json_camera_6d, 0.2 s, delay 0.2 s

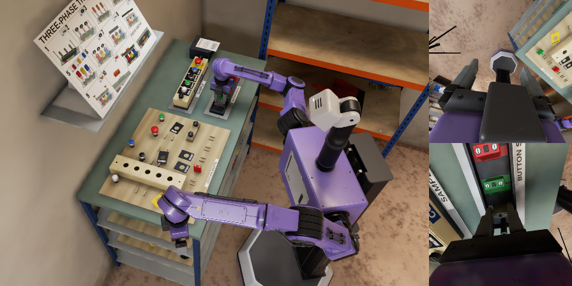R 29 -209 1823, -3 59 80, 94 28 -17, 31. L -104 276 1129, -3 59 81, -18 -80 58, 94. Base. Camera 1397, 3 -59 -81
{"right": {"position": [0.029, -0.209, 1.823], "rotation": [0.329, -0.754, 0.569, 0.944, 0.282, -0.173], "gripper": 0.031}, "left": {"position": [-0.104, 0.276, 1.129], "rotation": [-0.983, 0.130, -0.126, -0.179, -0.797, 0.577], "gripper": 0.094}, "base": [0.000, 0.000, 0.000]}

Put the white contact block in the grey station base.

{"right": {"position": [0.029, -0.202, 1.838], "rotation": [0.335, -0.754, 0.565, 0.942, 0.277, -0.188], "gripper": 0.020}, "left": {"position": [-0.104, 0.276, 1.129], "rotation": [-0.983, 0.130, -0.127, -0.179, -0.797, 0.577], "gripper": 0.094}, "base": [0.000, 0.000, 0.000]}
